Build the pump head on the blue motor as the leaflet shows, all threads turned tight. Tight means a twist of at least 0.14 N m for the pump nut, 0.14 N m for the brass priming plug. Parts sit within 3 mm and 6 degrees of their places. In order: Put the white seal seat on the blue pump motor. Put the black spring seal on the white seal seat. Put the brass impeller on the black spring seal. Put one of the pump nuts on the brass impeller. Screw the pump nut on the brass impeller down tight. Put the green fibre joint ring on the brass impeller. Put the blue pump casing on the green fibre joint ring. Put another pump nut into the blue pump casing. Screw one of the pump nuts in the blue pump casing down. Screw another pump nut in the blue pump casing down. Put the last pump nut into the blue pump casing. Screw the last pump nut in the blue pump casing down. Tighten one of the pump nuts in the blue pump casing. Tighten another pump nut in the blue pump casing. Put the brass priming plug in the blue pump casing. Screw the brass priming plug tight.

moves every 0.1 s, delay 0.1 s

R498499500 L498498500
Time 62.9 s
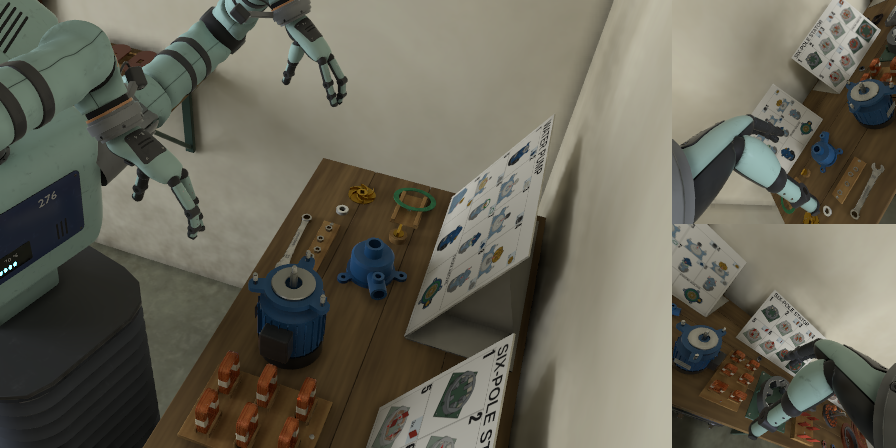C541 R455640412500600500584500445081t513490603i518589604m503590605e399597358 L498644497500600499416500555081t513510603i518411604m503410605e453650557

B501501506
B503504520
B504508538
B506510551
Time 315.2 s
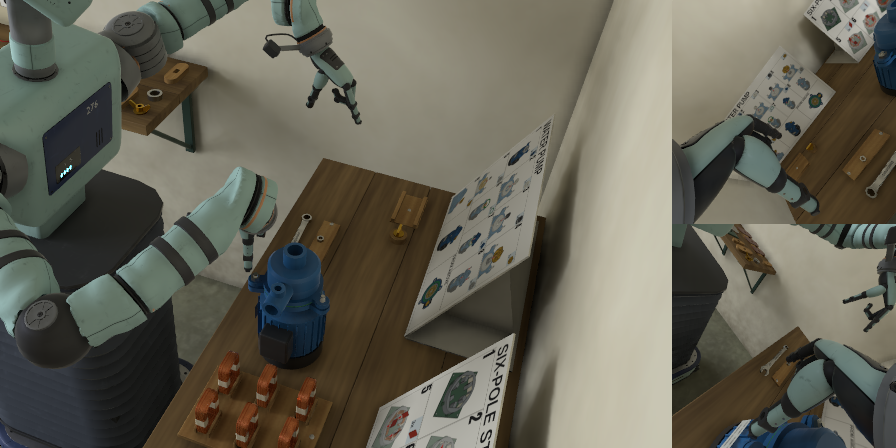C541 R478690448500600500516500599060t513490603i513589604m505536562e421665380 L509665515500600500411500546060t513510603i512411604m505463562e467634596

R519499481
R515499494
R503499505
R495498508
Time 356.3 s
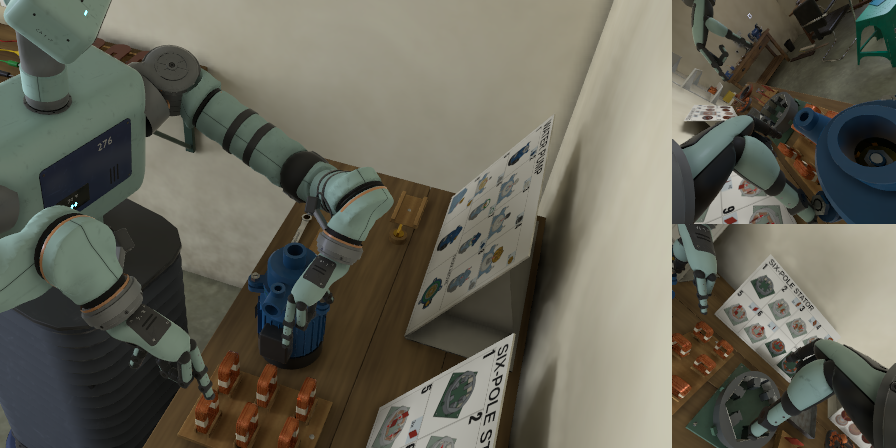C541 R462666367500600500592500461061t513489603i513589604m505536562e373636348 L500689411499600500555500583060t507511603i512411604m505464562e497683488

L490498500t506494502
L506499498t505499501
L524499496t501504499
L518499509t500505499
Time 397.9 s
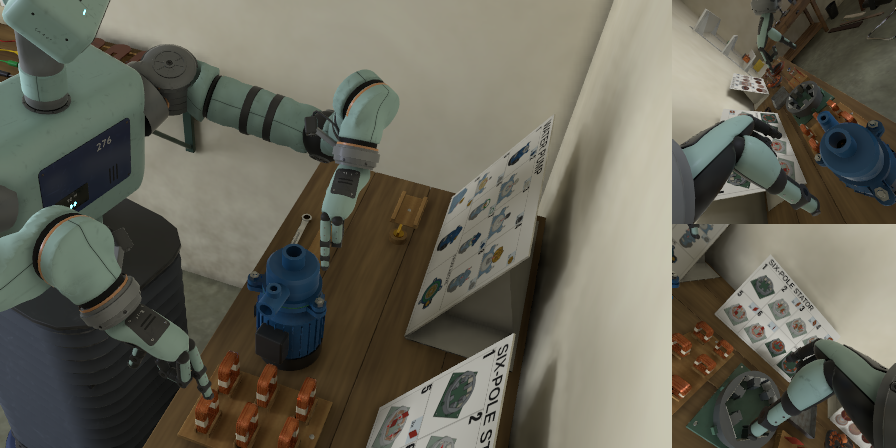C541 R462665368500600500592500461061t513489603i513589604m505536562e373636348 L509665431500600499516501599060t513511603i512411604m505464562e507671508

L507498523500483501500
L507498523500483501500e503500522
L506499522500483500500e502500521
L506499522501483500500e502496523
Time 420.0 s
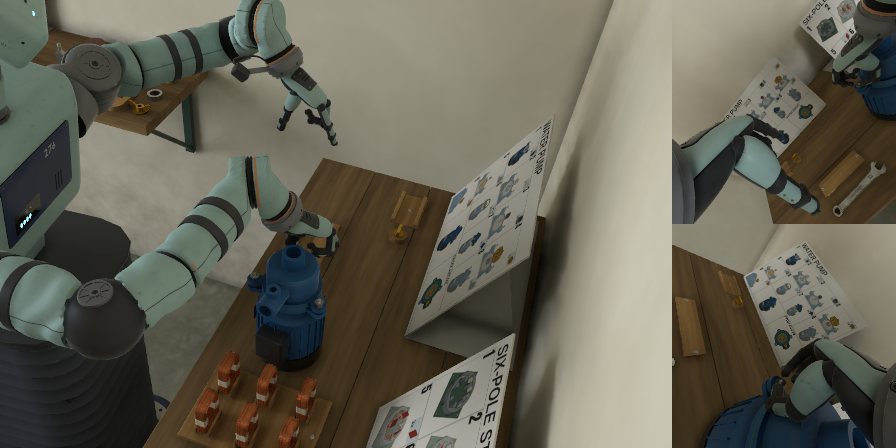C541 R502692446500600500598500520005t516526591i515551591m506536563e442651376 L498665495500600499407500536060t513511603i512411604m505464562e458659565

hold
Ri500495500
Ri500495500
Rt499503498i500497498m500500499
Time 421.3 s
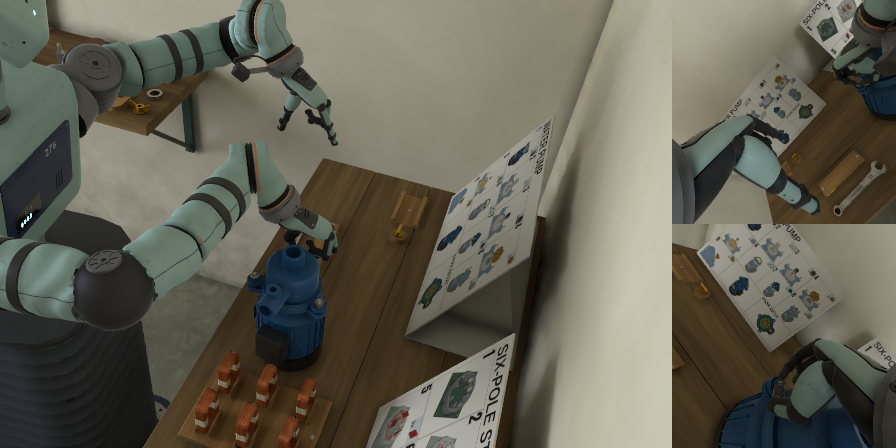C541 R503692446500600500599500485004t513526591i516548592m506536557e444645382 L498665495499600499407500536060t513511603i512411604m505464562e458659565

Rt503510496i501488493m500501499
Rt502511495i498489493
hold
Rt504512494i501487491m500500499
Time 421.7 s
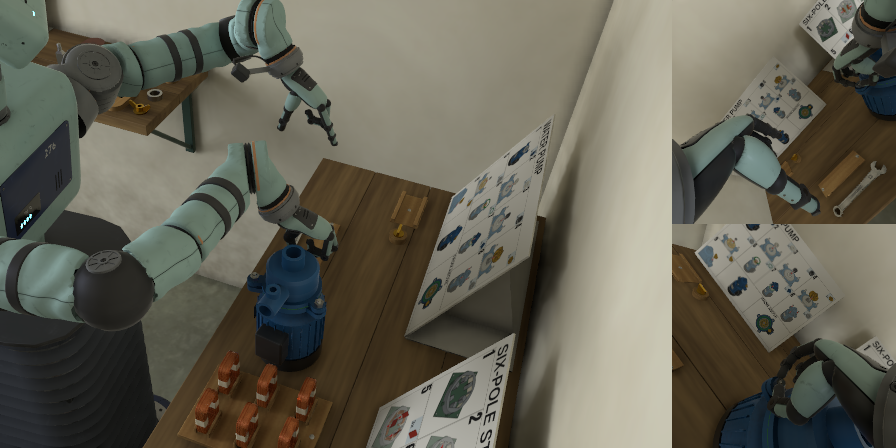C541 R502692446500600500599500485004t513526591i517547592m506537556e444645382 L498665495499600499407500536060t513511603i512411604m505464562e458659565

hold
R498498498t505513493m500500499
hold
Rt505515493i504485490m500500499
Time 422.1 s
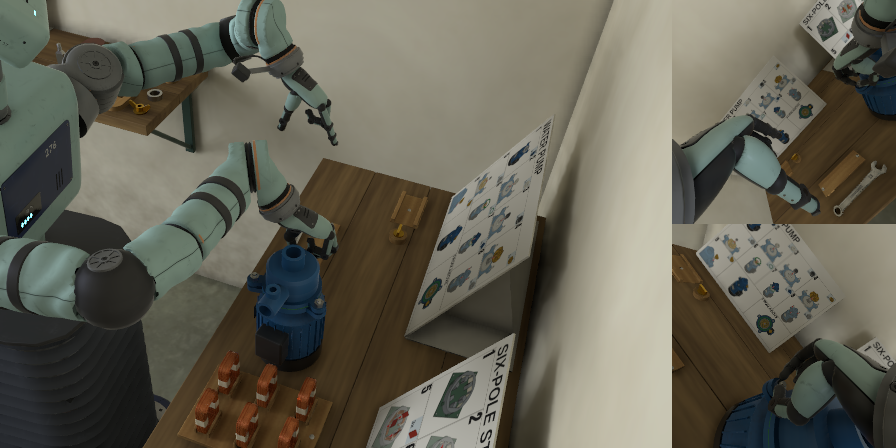C541 R503692446500600500599500485004t513526591i515547593m506537555e444645382 L498665495499600499407500536060t513511603i512411604m505464562e458659565

hold
Rt504513494i503486491m500500499
Rt502506498i501494497
Rt500499500i500501500m500500501
Rm500500501
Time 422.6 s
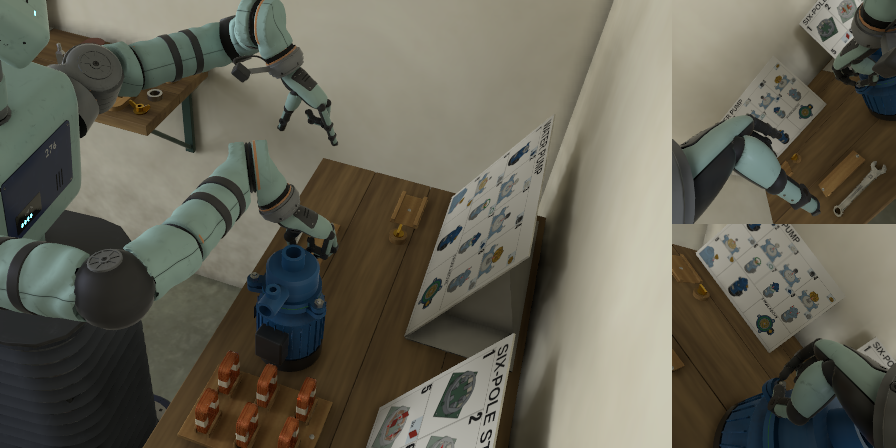C541 R503692446500600500599500485004t514526591i515547593m506537554e444645382 L498665495500600499407500536060t513511603i512411604m505464562e458658565

Rt500497500i500502500
Rt500497500i500503500
Rt499495500i499505500
R499499500t500497500i499507499m500499503
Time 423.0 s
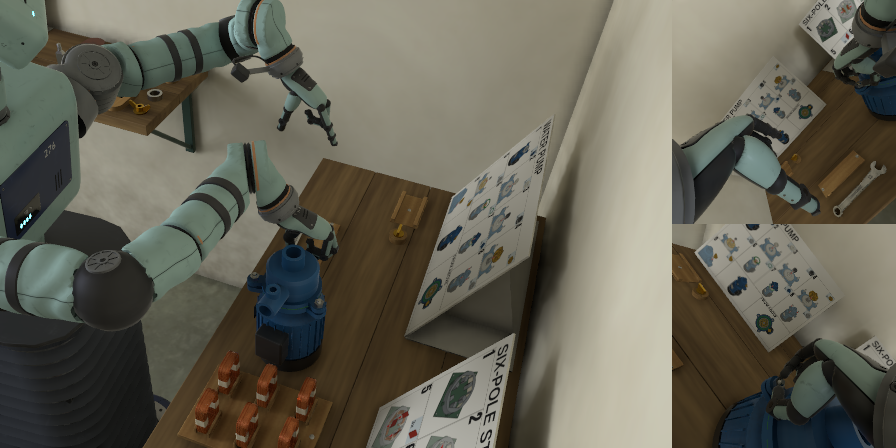C541 R502692446500600500599500485009t513523591i515551593m506537555e444645382 L498665495500600499407500536060t513511603i512411604m505464562e458659565

Rt501500500m500500505
Ri500503499m500500505
Rm499500504
hold
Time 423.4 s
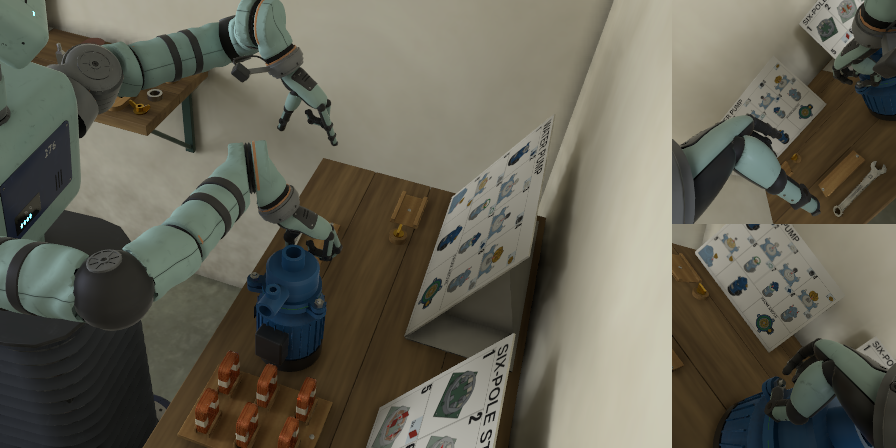C541 R502692446500600500599500485012t514522591i515556592m505537561e444645382 L498665495500600499407500536060t513511603i512411604m505464562e458659565

Rm500500502
Rm500500501
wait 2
R499499499500493500500
R498499499500483500500
R498499499500479500500
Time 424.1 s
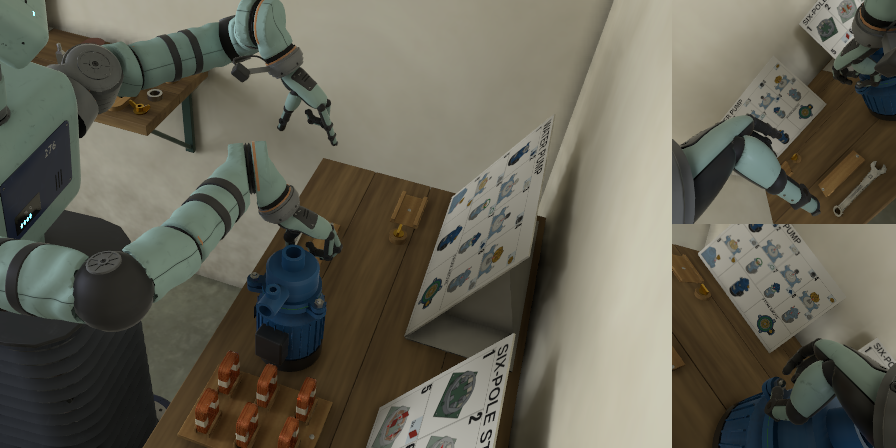C541 R503692446500600500600500493011t514522591i515556592m505537562e443647380 L498665495500600499407500536060t513511603i512411604m505464562e458659565

R498499499500478500500
R499499499500484500500
hold
Rt499501500
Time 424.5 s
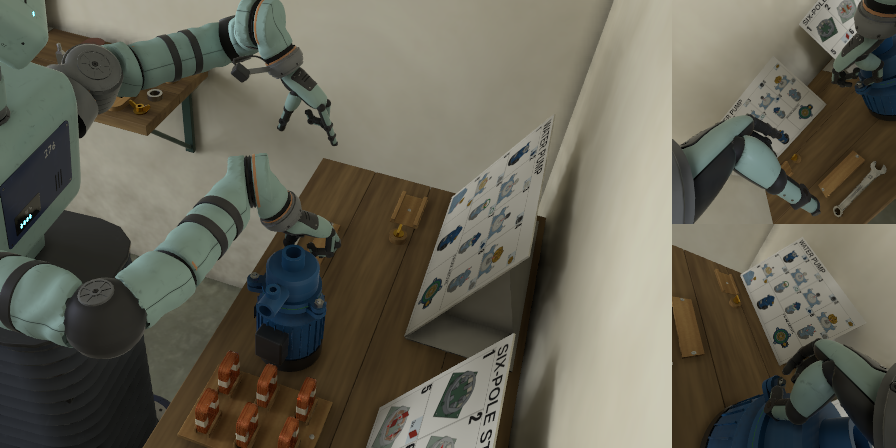C541 R502692446500600500598500519012t515522591i515556592m505537562e442651376 L498665495500600499407500536060t513511603i512411604m505464562e458659566

hold
hold
Rt499505500i500495500
hold
Ri500495500
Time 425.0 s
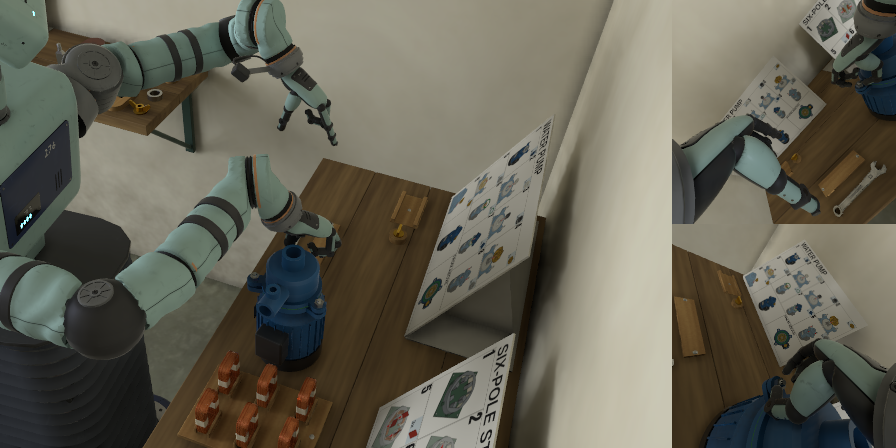C541 R502692446500600500598500519008t515525591i515554592m505537562e442651376 L498665495500600499407500536060t513511603i512411604m505464562e458659565

Rt500497500i501495500
Ri501495500
Ri500495500
Rt499498500i501495500
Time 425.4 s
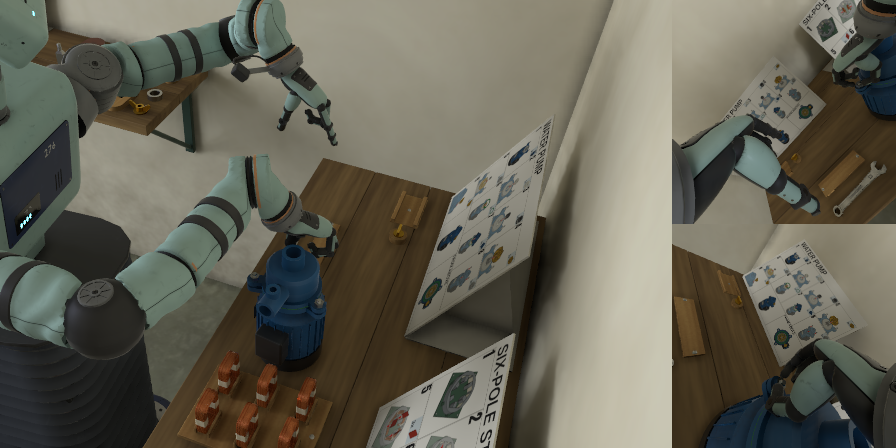C541 R503692446500600500598500519005t516525591i516548592m505536562e442651376 L498665495499600499407500536060t513511603i512411604m505464562e458659565

Rt499500499i500499499
Rt499506497i501494496m500500499
Rt500513494i502489492m500500497
Rt501516492i504485489
Rm500500497
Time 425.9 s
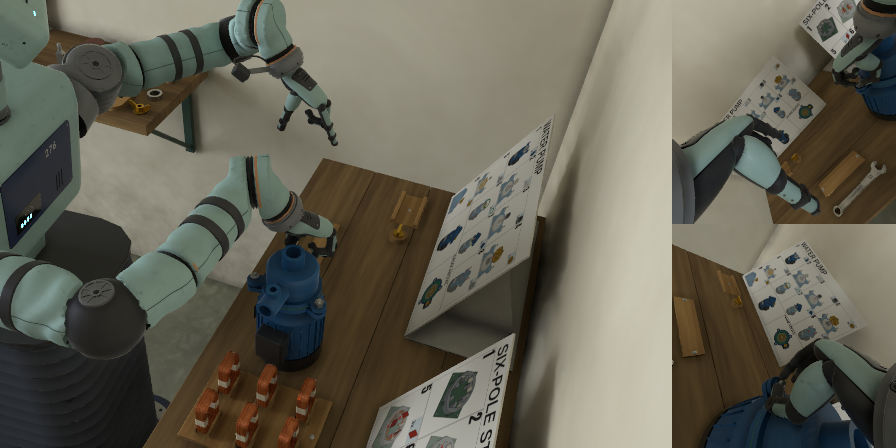C541 R503692446500600500598500519004t516526590i516547592m505537560e442651376 L498665495500600499407500536060t513511603i512411604m505464562e458659565

R498499499501505500500t501516492i504484489m500500497
R498499498501515500500
R498499498500521500500t501516491m500500497
R498499498500524500500
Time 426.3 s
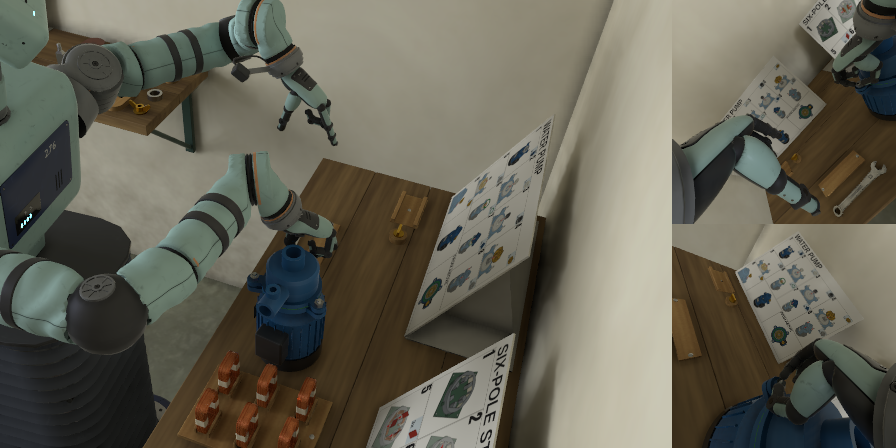C541 R503692446500600500600500504003t514526591i515547592m505537557e443648379 L498665495500600499407500536060t513511603i512411604m505464562e458659565

R498499498500519499500
R498499498500509499500t504516491i504483488m500500498
hold
hold
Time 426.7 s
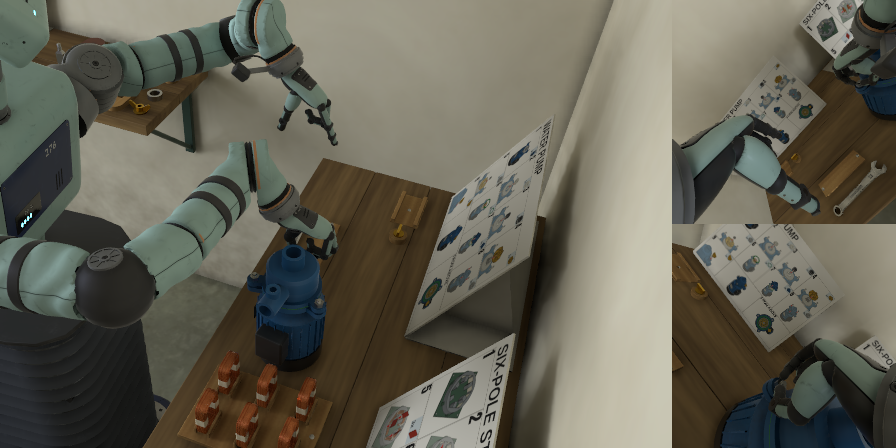C541 R503692446500600500598500483003t512526590i515547592m505537555e444645383 L498665495500600499407500536060t513511603i512411604m505464562e458659565

Rm500501499
hold
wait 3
R498499497500510500500
R498499497500518500500
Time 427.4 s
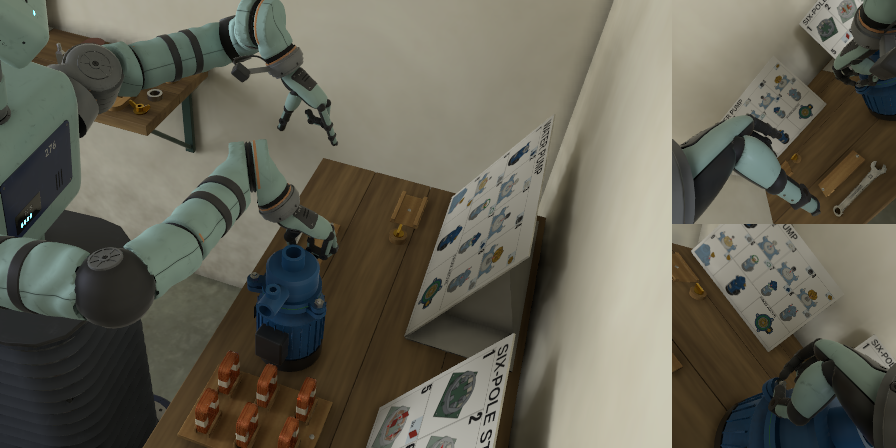C541 R503692446500600501598500481004t513526591i516547592m505538553e444644384 L498665495500600499407500536060t513511603i512411604m505464562e458659565

R497499498499513500500
R498499498500505500500
hold
hold
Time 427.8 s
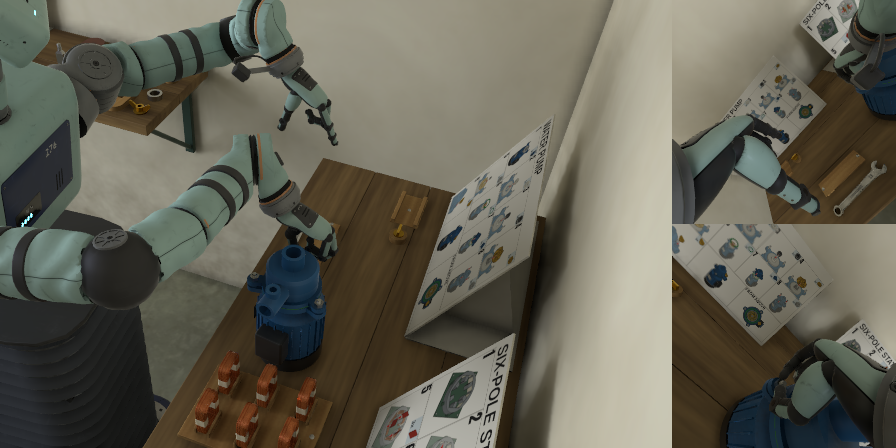C541 R503692446500600500594500466004t512526591i516547593m505538553e445642387 L498665495499600499407500536060t513511603i512411604m505464562e458658565

hold
Rt506517491m500500499
hold
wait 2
R497499498500508500500
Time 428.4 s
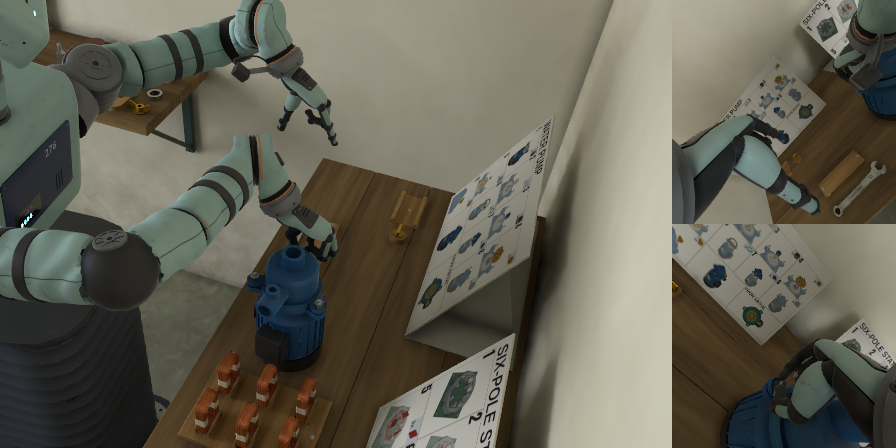C541 R503692446500600500594500466004t512526591i516547593m505538552e445642387 L498665495499600499407500536060t513511603i512411604m505464562e458658565

R497499498500515500500
R497499499500511500500
hold
hold
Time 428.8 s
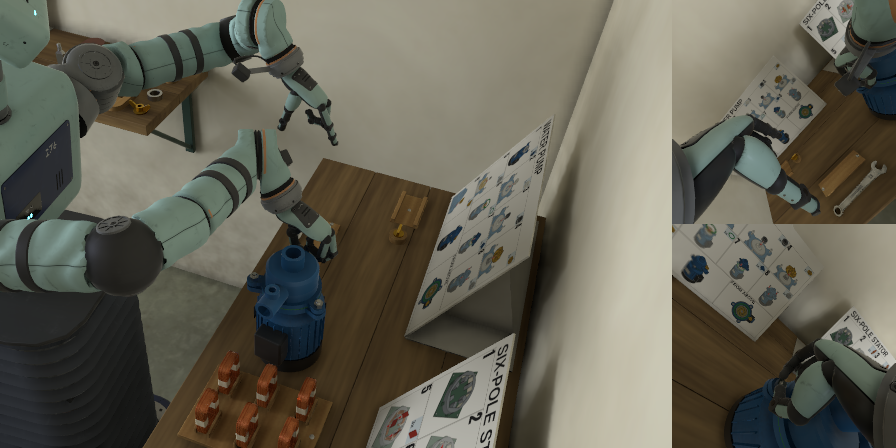C541 R503692446500600500588500452004t512526591i516548593m505538552e445640391 L498665495499600499407500536060t513511603i512411604m505464562e458658565

Rt507517491
hold
R498498499
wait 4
R498498499
hold
hold
hold
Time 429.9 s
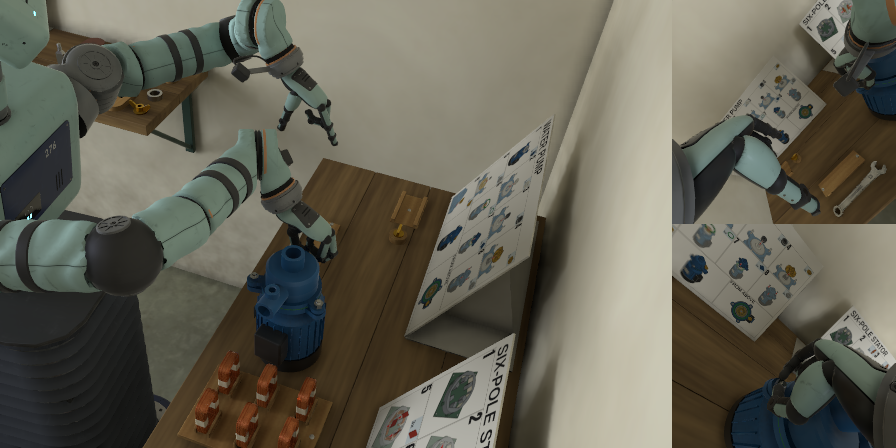C541 R503692446500600500588500452004t514526591i516547593m505538552e445640391 L498665495499600499407500536060t513511603i512411604m505464562e458658565

Rt504511495i502489494
Rt500502499i500498499
Rt500499500i500501500
Rt497497500i500503500
Rt498496500i500503500
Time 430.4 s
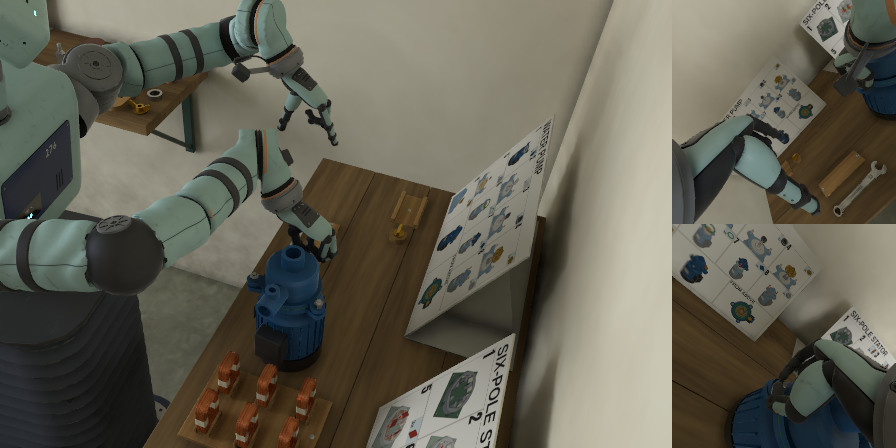C541 R503692446500600500588500452005t515526591i515548593m505538552e445640391 L498665495500600499407500536060t513511603i512411604m505464562e458658565

Rt499496500i500503500
Rt499495500i499508499m500499504
Rt500498500i499506499m500498506
Rt500501500m500499507
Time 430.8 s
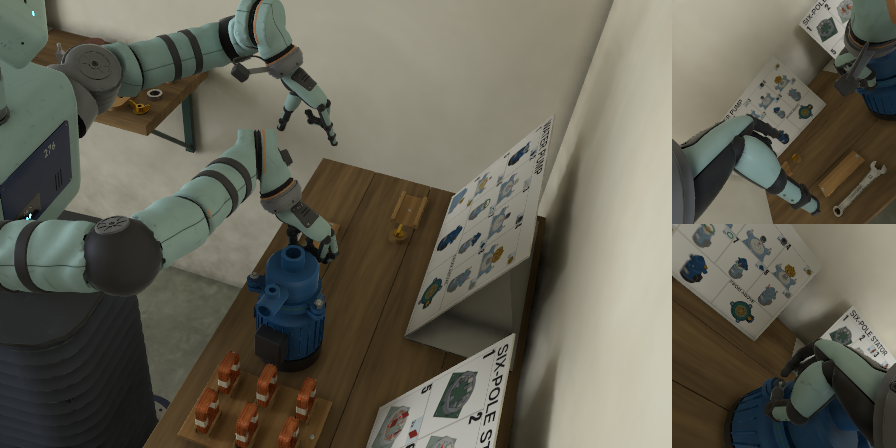C541 R503692445500600500588500452012t514521591i515555592m505536556e445640391 L498665495500600499407500536060t513511603i512411604m505464562e458659565

Rm500500505
Rm500501504
hold
Rm500500502
Rm500500501
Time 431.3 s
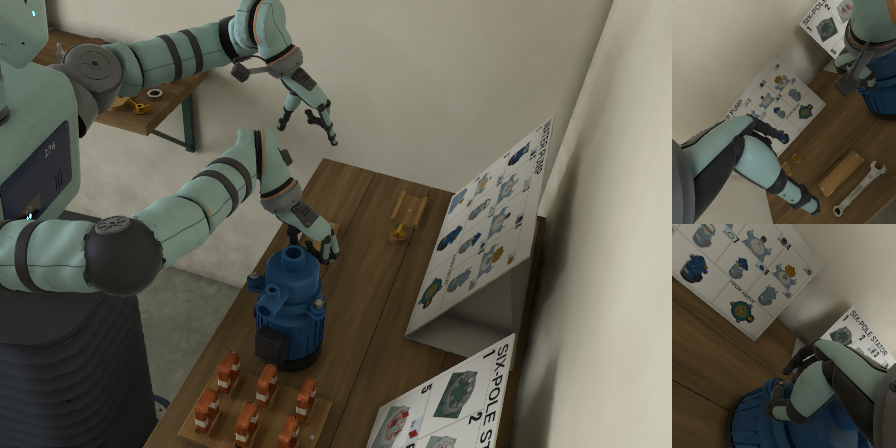C541 R503692445500600500588500452011t514523591i514556592m505536562e445640391 L498665495500600499407500536060t513511603i512411604m505464562e458659565

hold
R498499499500497500500
R498499499500484500500
R498500499500472500500
R498500499500468500500
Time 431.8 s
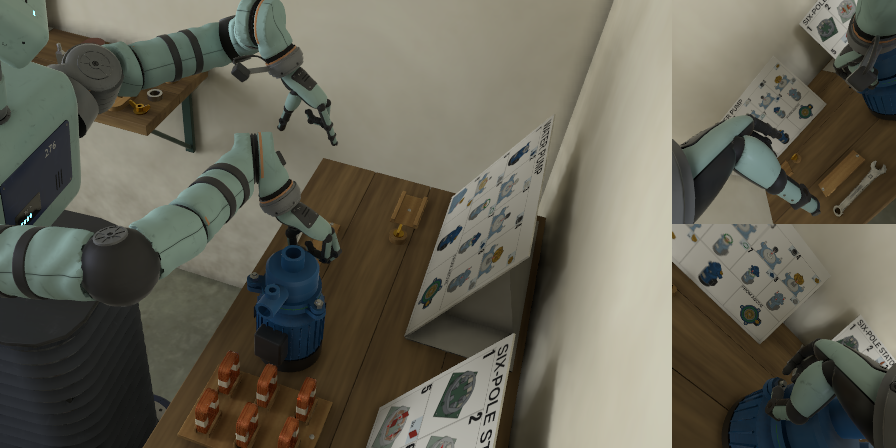C541 R502692446500600500596500474011t514523591i514556592m505536562e444644385 L498665495500600499407500536060t513511603i512411604m505464562e458659565

R499499499500471500500
R499498499500483499500
R499498500501494499500
hold
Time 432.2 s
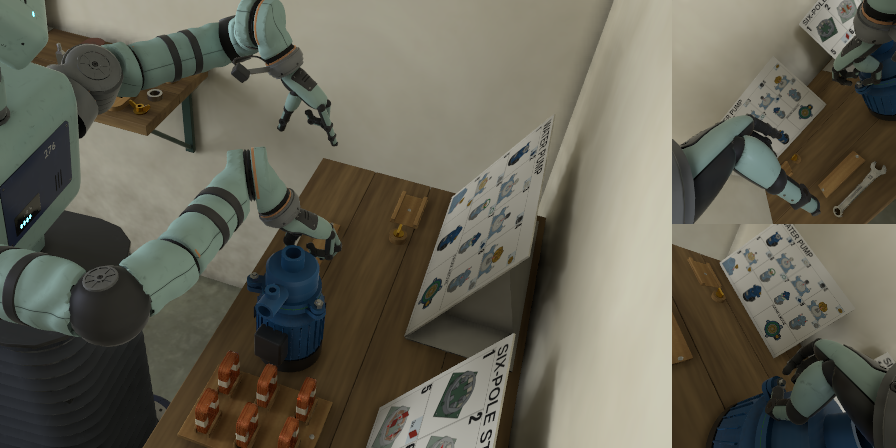C541 R503692446501600500600499502011t514523591i514556592m505536562e443648379 L498665495500600499407500536060t513511603i512411604m505464562e458659566

hold
Rt500502500i500497500
Rt501505500i501495500
Ri501495500
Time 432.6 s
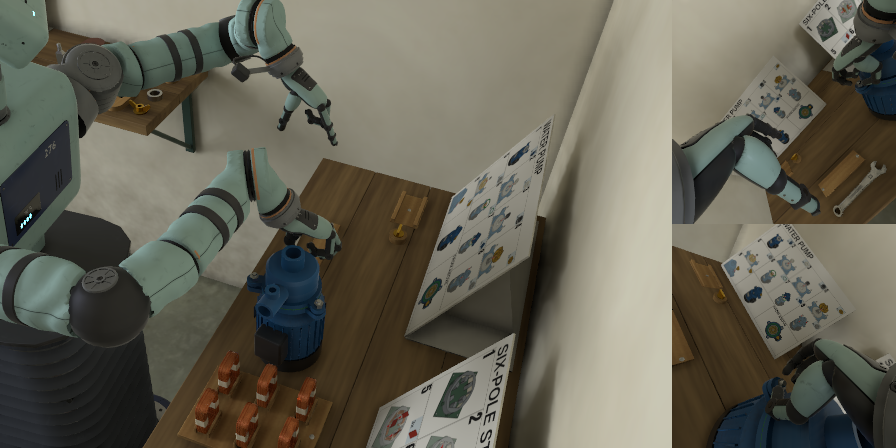C541 R503692446500600500600500501008t514525591i515554592m505536562e443648379 L498665495500600499407500536060t513511603i512411604m505464562e458659565

Ri501495500
Rt500497500i500495500
Ri500495500
Ri501495500
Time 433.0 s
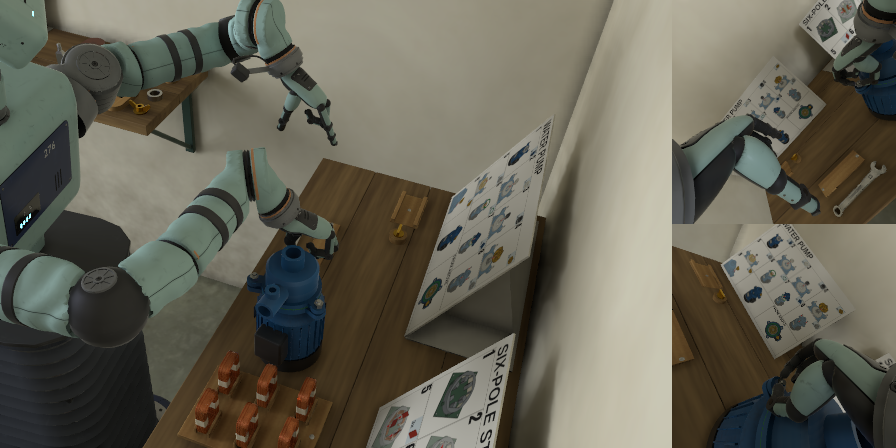C541 R503692446500600500600500501005t515524591i515548592m505536562e443648379 L498665495500600499407500536060t513511603i512411604m505464562e458659565

R498499499t500503498i500497498
Rt501510496i502492495m500500498
Rt502516493i503488491m500500497
R498498499500501500500t502516492i503486489
R498499499500509500500t502517492i503484489m500500497
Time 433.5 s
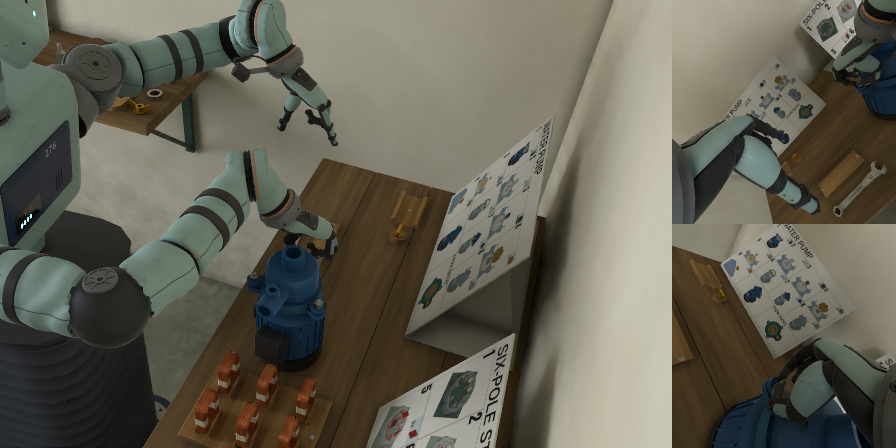C541 R503692446500600500600500501003t515526590i516547592m505537560e443648379 L498665495500600499407500536060t513511603i512411604m505464562e458659566

R498499499500518500500t502517491m500500497
R498499499500522500500
R498499499500524500500m500500497
R498499498500524500500
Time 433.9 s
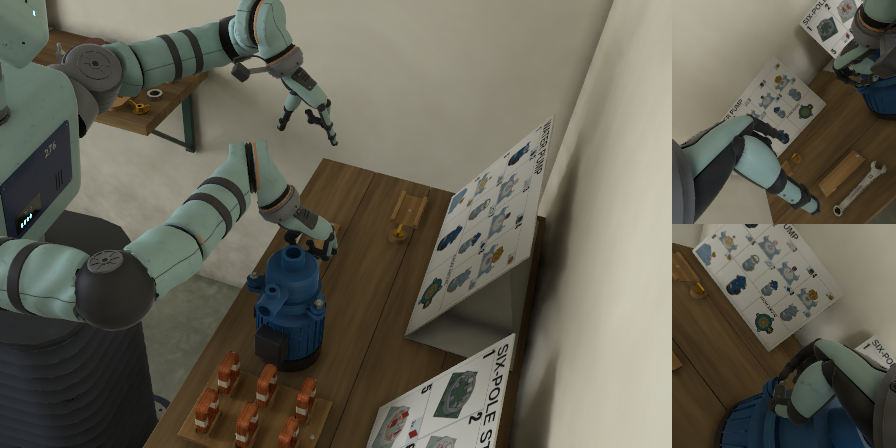C541 R503692446500600500597500474003t512527590i516547592m505537557e444643386 L498665495500600499407500536060t513511603i512411604m505464562e458659565

R498499498500522500500
R497499498499515500500t506517491m500500498
hold
hold
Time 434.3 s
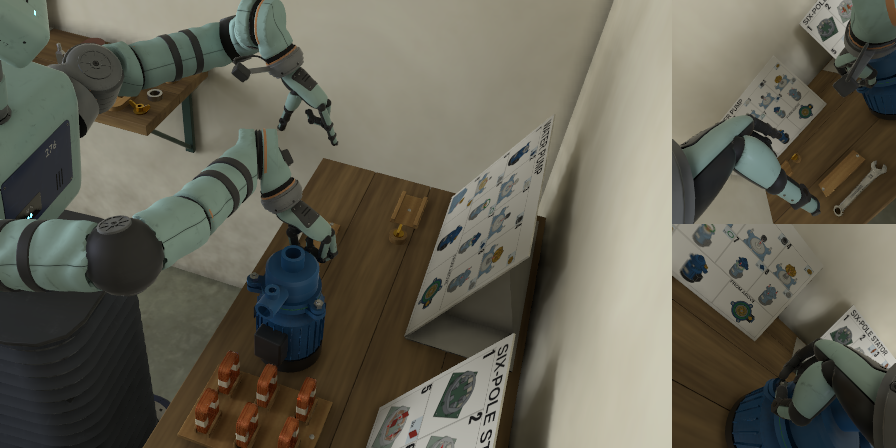C541 R503692446500600500587500450003t510527590i516548593m505537554e445640392 L498665496499600499407500536060t513511603i512411604m505464562e458658565

hold
Rt507517491m500501499
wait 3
R498498499
hold
Rt508517491
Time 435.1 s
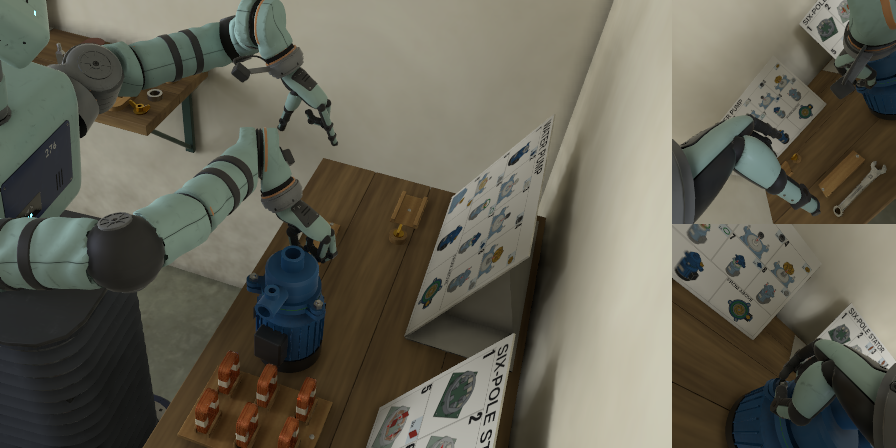C541 R503692446500600500586500450004t511527590i516548593m505538553e445640392 L498665495499600499407500536060t513511603i512411604m505464562e458658565

hold
hold
hold
hold
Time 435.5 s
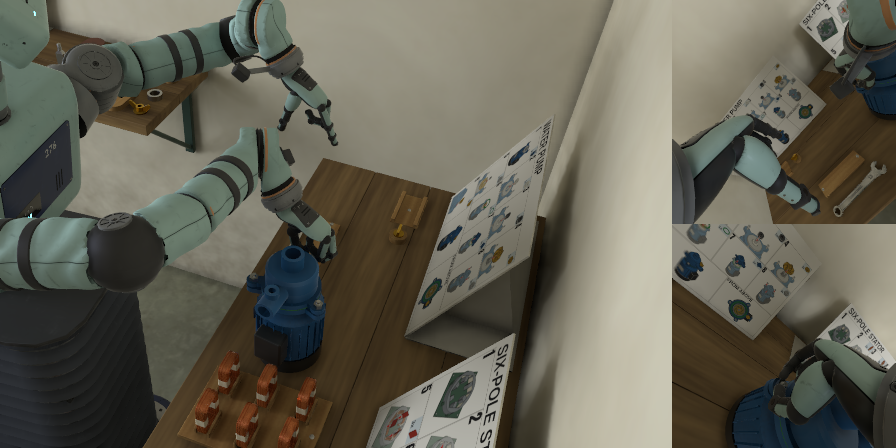C541 R503692446500600499586500450000t518534588i516543590m505538553e445640392 L498665495499600499407500536060t513511603i512411604m505464562e458658565

Rt499511494i503487491
hold
hold
Ri503487491
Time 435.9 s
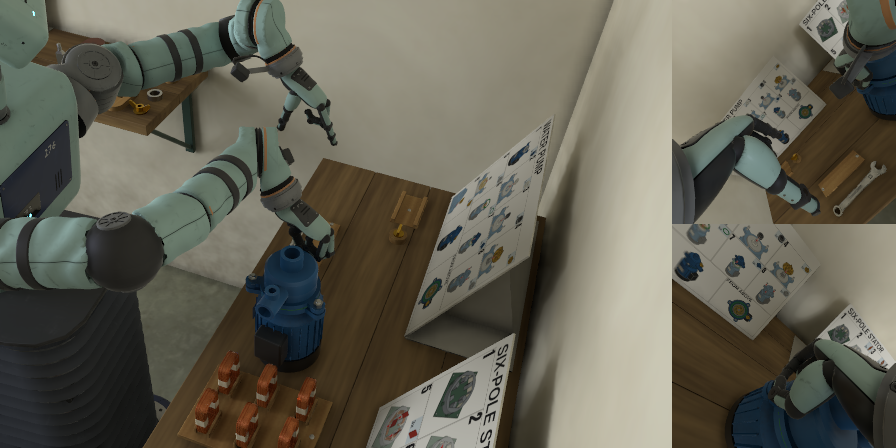C541 R502691446500600500586500450000t518534588i516542590m505538553e445640392 L498665495500600499407500536060t513511603i512411604m505464562e458659565

Rt499511493
R499499499t499507495i502493494m500500502
Rt497497499i499505499m500500504
Rt497488501i498515501m500499508
Rt497487502i498516502m500499505
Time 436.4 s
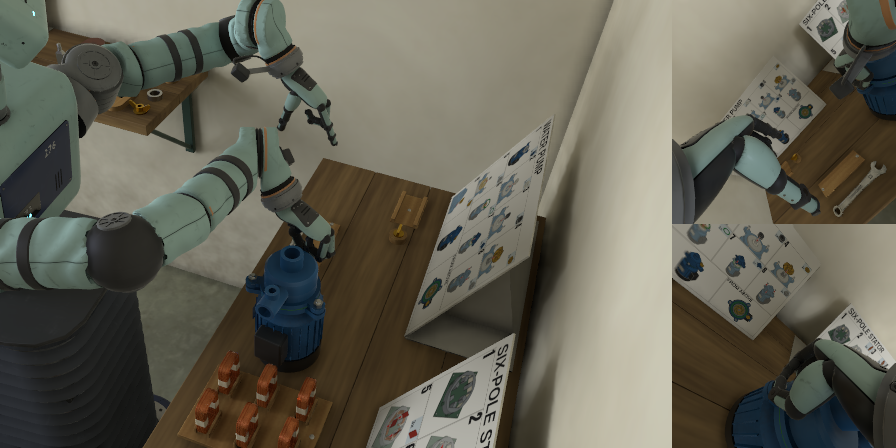C541 R503692446500600500586500450000t517531588i516546590m505537557e445640392 L498665495500600499407500536060t513511603i512411604m505464562e458659565

Rt497488503
Rt499495502m500500503
Rt499499501i500501500
Rt500501500
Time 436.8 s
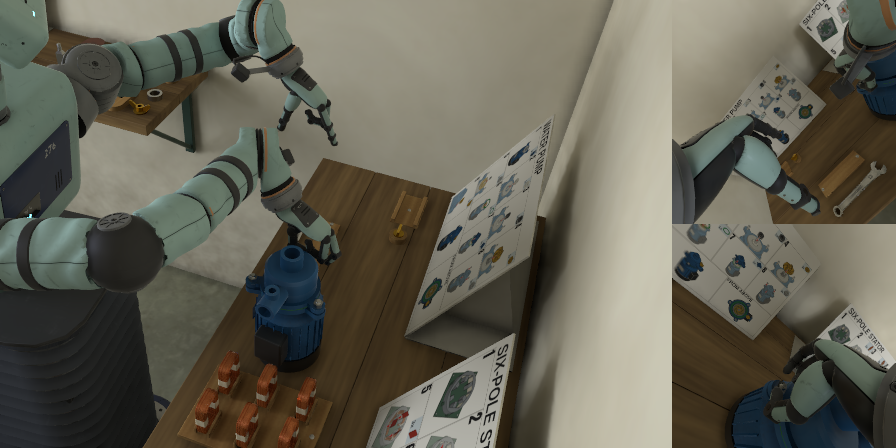C541 R502692446500600500586500450014t514521591i514558592m505536562e445640392 L498665495500600499407500536060t513511603i512411604m505464562e458659565

Ri500499500
Rt500501500
Ri500499500
Rt500501500
Rt500501500i500499500
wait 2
R498495498
R498491498
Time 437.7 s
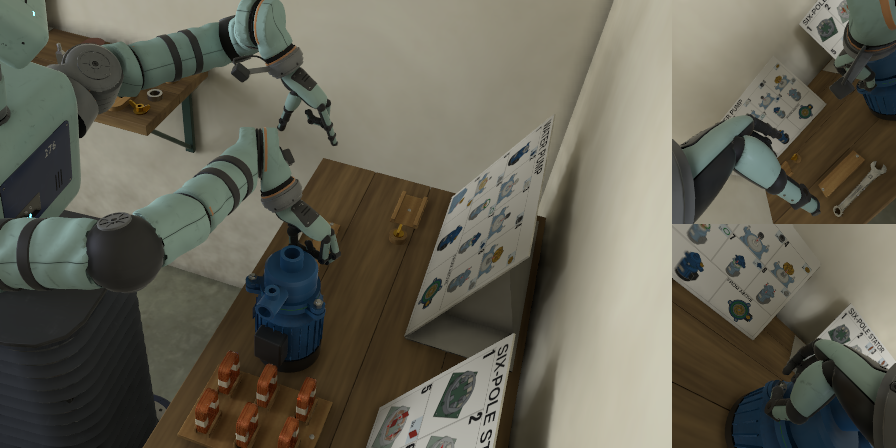C541 R502691445500600500586500450011t514523591i514556592m505536562e445639392 L498665495500600499407500536060t513511603i512411604m505464562e458659565

R498487499
R498483499
R499481499
R499481499501499500500
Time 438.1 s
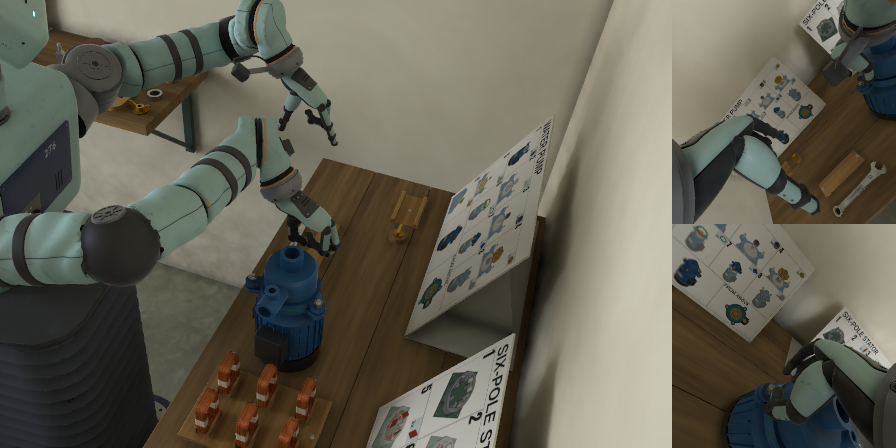C541 R502685445500600500586500450011t514523591i514556592m505536562e444636392 L498665495500600499407500536060t513511603i512411604m505464562e458659565

R498481499501492500500
R498482499500485500500
R499482497500482499500
R499482497500482500500
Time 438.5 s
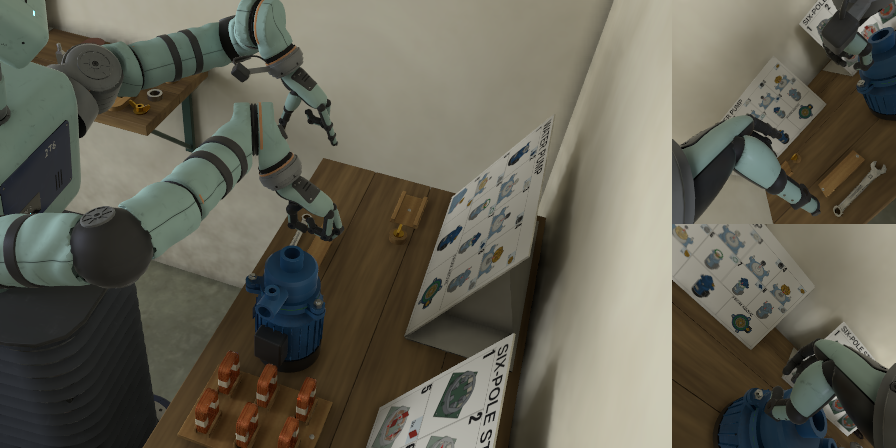C541 R502677445500600500594500467011t514523591i514556592m505536562e443635387 L498665495500600499407500536060t513511603i512411604m505464562e458659565

R499482496500482500500
R500482494500482500500
R500484492500482500500
R500485490501482500500
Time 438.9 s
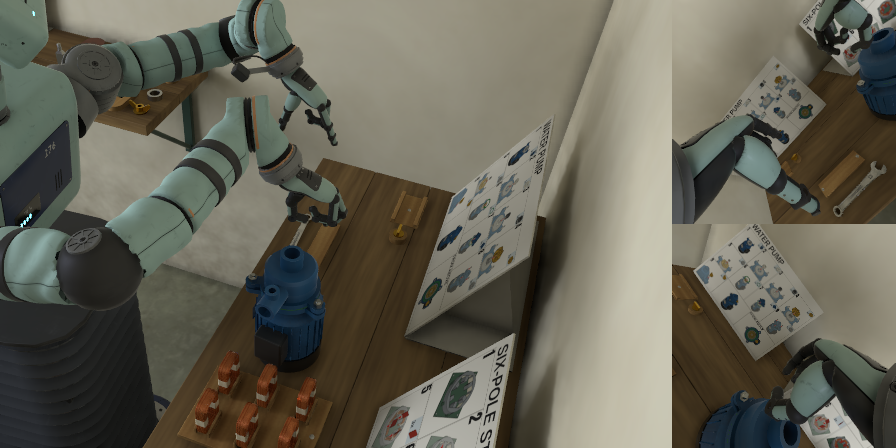C541 R503670443500600500600500495011t514523591i514556592m505536562e441637380 L498665495500600499407500536060t513511603i512411604m505464562e458659565

R501487487501482500500
R501490485500482500500
R501493484500481500500
R501495483500481500500
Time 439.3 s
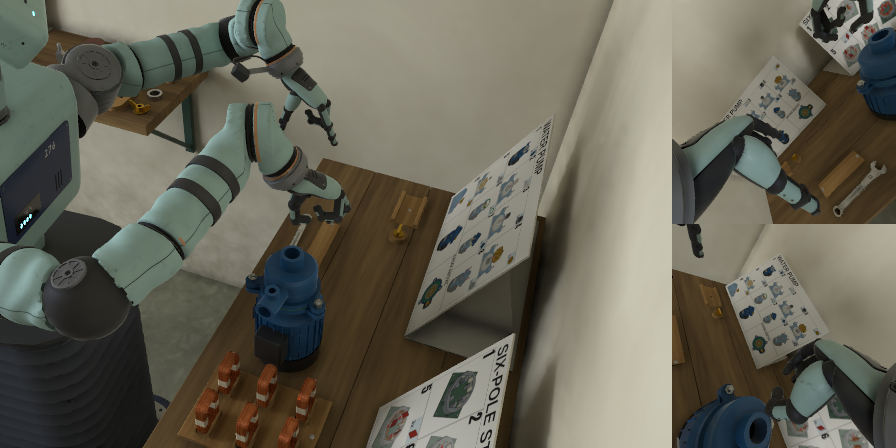C541 R504666437500600500597500523011t514523591i514556592m505536562e439641372 L498665495500600499407500536060t513511603i512411604m505464562e458659565

R502497483500482500500
R502499483501482500500
R501502483501482500500
R501505483500482500500
